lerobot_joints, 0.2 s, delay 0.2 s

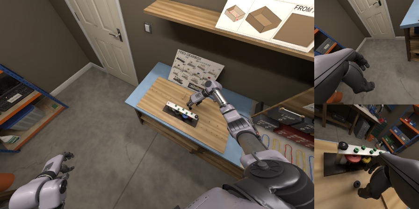R joints 15 42 67 78 -88 -92, 424 -496 90, 0 0 -100, 26 97 0, 54, tips 15 12 124, 24 81 125, 5 82 125, -11 40 66, -27 38 59. L joints -9 36 122 26 -72 19, 441 389 206, 0 0 -100, -100 0 0, 44, tips 15 -18 124, 23 -76 126, 5 -76 125, -13 -76 122, -34 -77 109. Torso joints 797. Base. Head -29 62. Camera 216 -32 871, 41 -23 -88, -49 -87 0
{"right_j1.pos": 14.5, "right_j2.pos": 42.2, "right_j3.pos": 67.2, "right_j4.pos": 77.8, "right_j5.pos": -87.8, "right_j6.pos": -91.7, "right_grip.pos": 56, "right_thumb_x.pos": 15.0, "right_thumb_y.pos": 12.2, "right_thumb_z.pos": 124.2, "right_index_x.pos": 23.6, "right_index_y.pos": 81.2, "right_index_z.pos": 124.9, "right_middle_x.pos": 5.0, "right_middle_y.pos": 81.5, "right_middle_z.pos": 125.3, "right_ring_x.pos": -11.3, "right_ring_y.pos": 40.0, "right_ring_z.pos": 65.7, "right_little_x.pos": -27.1, "right_little_y.pos": 37.9, "right_little_z.pos": 59.4, "left_j1.pos": -8.6, "left_j2.pos": 36.3, "left_j3.pos": 122.0, "left_j4.pos": 25.6, "left_j5.pos": -72.2, "left_j6.pos": 19.2, "left_grip.pos": 46, "left_thumb_x.pos": 14.8, "left_thumb_y.pos": -17.5, "left_thumb_z.pos": 124.3, "left_index_x.pos": 23.1, "left_index_y.pos": -76.4, "left_index_z.pos": 125.6, "left_middle_x.pos": 5.0, "left_middle_y.pos": -76.0, "left_middle_z.pos": 125.2, "left_ring_x.pos": -13.4, "left_ring_y.pos": -76.2, "left_ring_z.pos": 121.7, "left_little_x.pos": -34.3, "left_little_y.pos": -76.9, "left_little_z.pos": 109.5, "t1.pos": 796.9, "forward.pos": 0.0, "left.pos": 0.0, "turn_left.pos": 0.0, "pan.pos": -29.3, "tilt.pos": 61.9}

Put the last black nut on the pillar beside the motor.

{"right_j1.pos": 19.3, "right_j2.pos": 37.6, "right_j3.pos": 55.2, "right_j4.pos": 72.8, "right_j5.pos": -86.1, "right_j6.pos": -99.9, "right_grip.pos": 45, "right_thumb_x.pos": 15.0, "right_thumb_y.pos": 18.2, "right_thumb_z.pos": 124.2, "right_index_x.pos": 23.6, "right_index_y.pos": 76.2, "right_index_z.pos": 124.9, "right_middle_x.pos": 5.0, "right_middle_y.pos": 75.6, "right_middle_z.pos": 125.3, "right_ring_x.pos": -11.4, "right_ring_y.pos": 39.8, "right_ring_z.pos": 65.3, "right_little_x.pos": -27.2, "right_little_y.pos": 37.5, "right_little_z.pos": 58.9, "left_j1.pos": -8.6, "left_j2.pos": 36.2, "left_j3.pos": 122.0, "left_j4.pos": 25.6, "left_j5.pos": -72.2, "left_j6.pos": 19.2, "left_grip.pos": 46, "left_thumb_x.pos": 14.4, "left_thumb_y.pos": -16.9, "left_thumb_z.pos": 124.1, "left_index_x.pos": 23.5, "left_index_y.pos": -76.4, "left_index_z.pos": 125.7, "left_middle_x.pos": 5.0, "left_middle_y.pos": -76.0, "left_middle_z.pos": 125.2, "left_ring_x.pos": -13.6, "left_ring_y.pos": -76.0, "left_ring_z.pos": 121.7, "left_little_x.pos": -34.7, "left_little_y.pos": -76.6, "left_little_z.pos": 109.5, "t1.pos": 796.9, "forward.pos": 0.0, "left.pos": 0.0, "turn_left.pos": 0.0, "pan.pos": -29.2, "tilt.pos": 61.8}
